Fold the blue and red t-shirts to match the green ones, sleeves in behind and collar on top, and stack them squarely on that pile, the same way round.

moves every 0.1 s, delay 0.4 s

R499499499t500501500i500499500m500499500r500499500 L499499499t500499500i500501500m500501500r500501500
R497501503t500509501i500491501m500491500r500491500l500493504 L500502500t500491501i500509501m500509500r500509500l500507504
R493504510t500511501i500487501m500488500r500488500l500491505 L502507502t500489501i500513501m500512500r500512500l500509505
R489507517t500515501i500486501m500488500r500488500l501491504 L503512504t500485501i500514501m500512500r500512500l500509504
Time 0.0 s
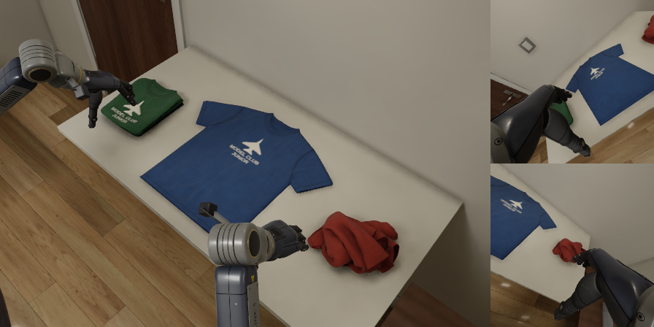C550 R514706360500600500572500569096t515488623i521606624m504606625r487607622l472604602e504697276 L418692453500600500428500431096t515512623i521394624m504394625r487393622l472396602e334684436

R487509521500499500500t500513500i500488500m500488500r500488500l501490504 L504514506500499500500t500487500i500512500m500512500r500512500l501510504
R485512524t500513500i500489500m500488500r500488500l500492503 L504517506t500487500i500511500m500512500r500512500l501508503
R483514526t500511500i500490500m500488500r500488500l500490502 L504521506t500489500i500510500m500512500r500512500l500510502
R482516527500499500500t500505500i500495500m500495500r500495500l500494500e500503524 L505523507501499500500t500494500i500505500m500505500r500505500l500506500
R483518528t500504500i500496500m500495500r500496500e499503524 L505525507t500496500i500504500m500505500r500505500
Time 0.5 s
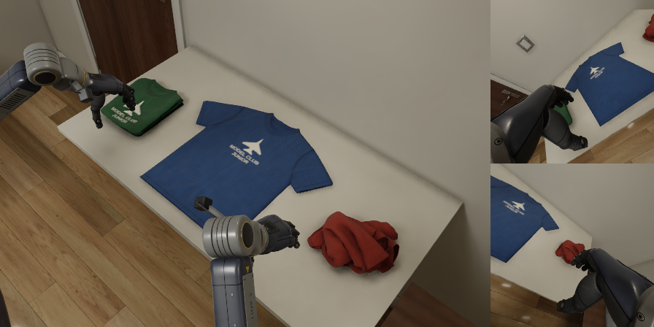C550 R511709366500600500572500570076t515502624i521591626m504594625r488594622l472595607e505697280 L420696454500600500428500431076t515498624i521409626m504407625r488406622l472405607e334686436

R484519527501499500500m500499500l500497500e498505522 L505527506500499499500t500498500m500501500l500503499
R484520526t500510499i500494499m500497499r500498500 L505527506500499499500t500490499i500506499m500503499
R485521525501499499500t500502500i500498500m500499500l500498500 L504527506500499500500t500498500i500502500m500501500e499514497
R486522523t500499500i500501500m500499500 L504529505500499500500t500502500i500499500m500501500e499513497
R487523521500499500500 L503530505501498500500
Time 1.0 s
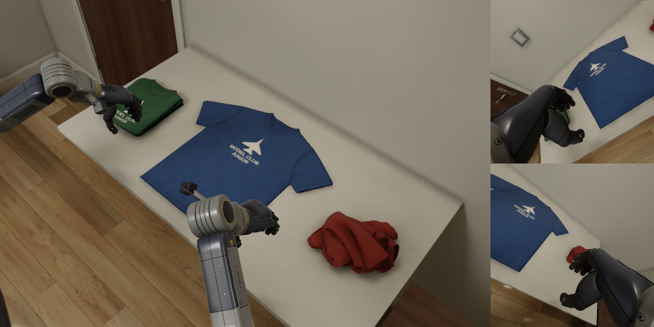C550 R502718381499600499571501571051t515514624i521579626m504581625r488581622l473584609e505699293 L423709458500600500429500429051t515486624i521421626m504419625r488419622l472416609e335693436

R488523520500498500500t500497500 L503530504t500503500
R489524519 L503529504500499500500
R490525517 L503530503500499500500
R491525515501499500500e494508511 L503531502e500515494
R492526514 L502532502e499514494
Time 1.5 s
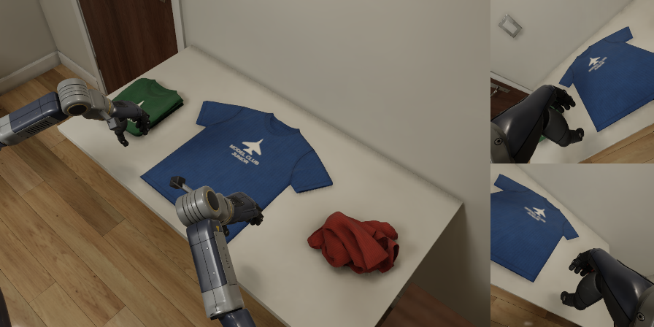C550 R494731395500600500569500572048t515516624i521578625m504579625r488580622l472581609e503703305 L425725462500600500431500428048t515485624i521422625m504421625r488421622l473419609e334702434

R494526512 L501531502
R494527511500500500500 L501531501500499500500
R495525509 L501529501
R496523506 L501526500
R498520504 L501522500e500509495
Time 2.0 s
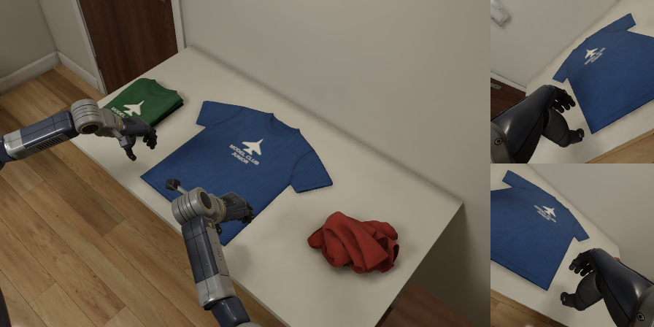C550 R489745405500600500568500573049t515515624i521578625m504579625r488580622l472582609e499709312 L427743464500600500432500427049t515485624i521422625m504421625r488421622l473419609e334711431

R498517503 L500519499e500507496
R499511502 L500512499
L500504499
R500500499
hold
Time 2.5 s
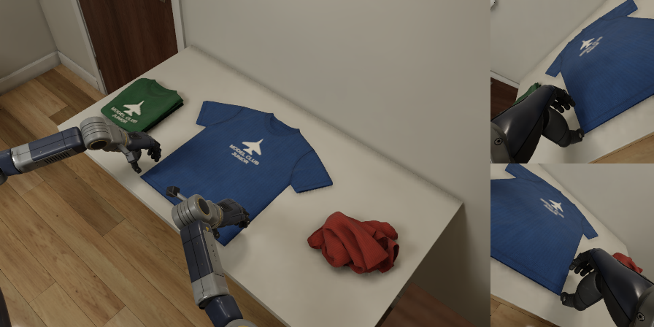C550 R488758409500600500568500573049t515515624i521578625m504579625r488580622l472582609e495715315 L427758465500600500432500426049t515485624i521422625m504421625r488421622l473419609e334719427

hold
hold
R500499498
R500498497 L500498498
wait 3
R500502500 L500502499
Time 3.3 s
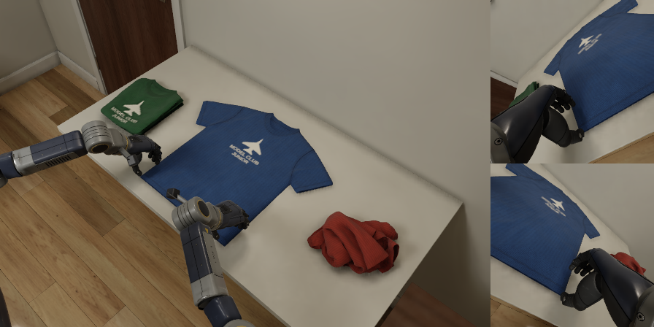C550 R487760410500600500568500573049t515515624i521578625m504579625r488580622l472582609e495716315 L427760465500600500432500426049t515485624i521422625m504421625r488421622l473419609e334721426

R500505500 L500505499
R500508499e500500500 L500507499
R501509499 L500508499
R501509499 L499509499
R500510499 L499510499
R501510500 L500510499
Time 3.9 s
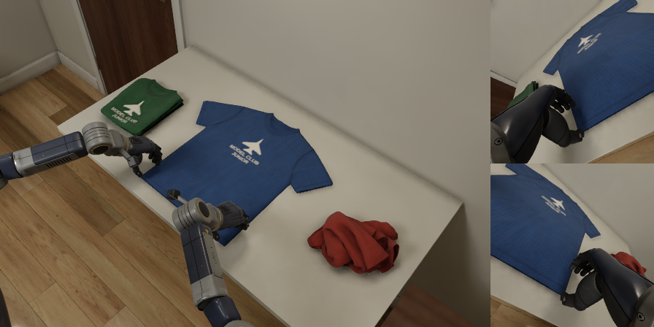C550 R487762410500600500568500573049t515515624i521578625m504579625r488580622l472582609e494717315 L428762465500600500432500426049t515485624i521422625m504421625r488421622l473419609e334722426

R501509500 L500509499
R500508499 L500507499
R500506499 L500506499
R500503499
hold
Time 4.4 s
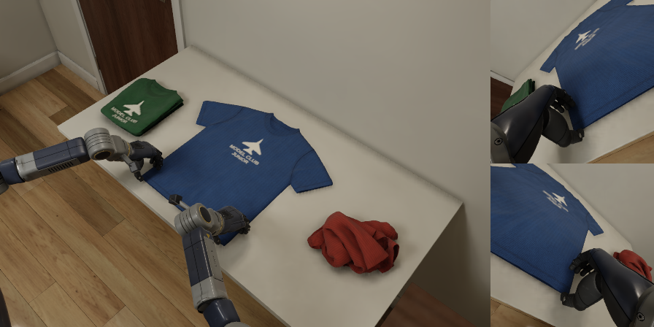C550 R488768410500600500568500573049t515515624i521578625m504579625r488580622l472582609e494718315 L428768465500600500432500426049t515485624i521422625m504421625r488421622l473419609e334724424

L500502499
hold
Rt500504500i500496500m500496500r500496500l500495500 Lt500496500i500504500m500504500r500504500l500506500
Rt500505500i500495500m500495500r500495500 Lt500495500i500505500r500505500l500507500
Rt500505500r500495500l500495500 Lt500495500m500505500r500505500l500506500
Rt500504500i500495500m500495500r500495500l500495500 Lt500496500i500505500m500504500r500505500l500506500
Rt500504500i500495500m500495500r500495500l500495500 Lt500496500i500505500m500504500r500505500l500506500
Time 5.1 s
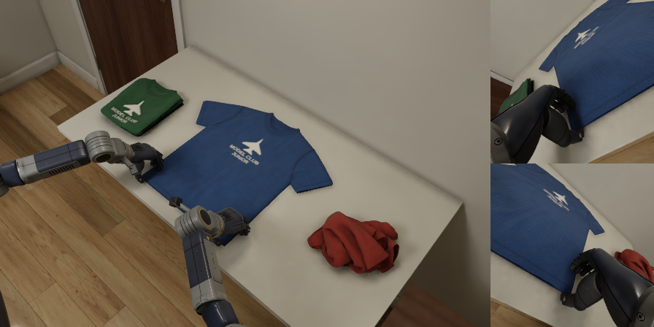C550 R488769410500600500568499573049t515515624i521578625m504579625r488580622l472582609e493720314 L428769465500600500432500426049t515485624i521422625m504421625r488421622l473419609e334726423

Rm500495500r500495500l500495500 Lt500496500m500504500r500505500l500505500
Rt500504500i500495500m500495500r500495500l500495500 Lt500496500i500505500m500504500r500505500l500505500
Rt500504500i500495500m500495500r500495500l500495500 Lt500496500i500505500m500504500r500505500l500505500
Rt500504500m500495500r500495500l500495500 Lt500496500m500504500r500505500
Rt500504500i500495500m500495500r500495500l500495500 Lt500496500i500505500m500504500r500505500l500504500
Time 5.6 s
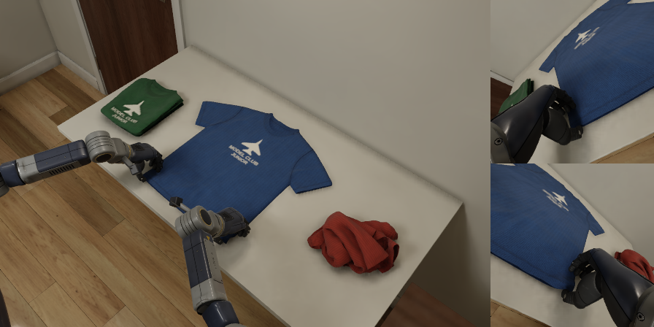C550 R488769411501600501568499574037t515521624i521573625m504572625r488572622l472573609e493720314 L428769465501600500432501426037t515479624i521427625m504427625r488428622l472429609e334726423

Rt500504500i500495500m500495500r500495500l500495500 Lt500496500i500505500m500504500r500505500l500504500
Rt500504500m500495500r500495500l500495500 Lt500496500i500505500m500505500r500505500l500504500
Rt500504500i500495500m500495500r500494500l500495500 Lt500495500i500505500m500505500r500505500l500504500
Rt500504500i500495500m500495500r500494500l500495500 Lt499495500i500505500m500505500r500505500l500504500
Rt500505500i500495500m500494500r500494500l500495500 Lt499495500i500505500m500505500r500505500l500504500
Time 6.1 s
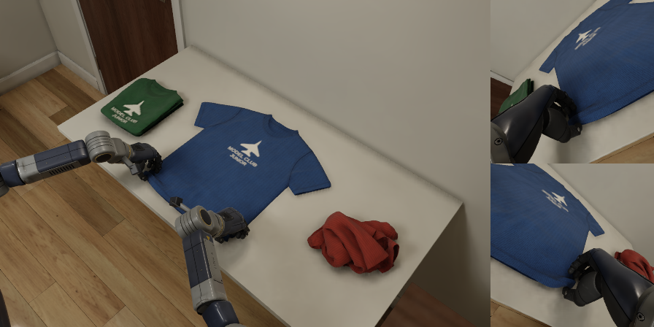C550 R488769411501600501568499574026t515526624i521568625m504566625r488565622l472566609e493720314 L428769465501600500432501426026t515474624i521432625m504432625r488436622l472436609e334726423

Rt500505500i500495500m500494500r500494500l500495500 Lt500495500i500506500m500505500r500505500l500504500
Rt500505500i500495500m500494500r500494500l501495500 Lt500495500i500506500m500505500r500505500l500504500
Rt500505500i500495500m500494500r500494500l501495500 Lt500495500i500506500m500505500r500505500l500505500
Rt499505500i500495500m500494500r500495500l500495500 Lt500495500i500507500m500505500r500506500l501505500
Rt499506500i500495500m500494500l500496500 Lt500494500i500502499m500505500l501505500
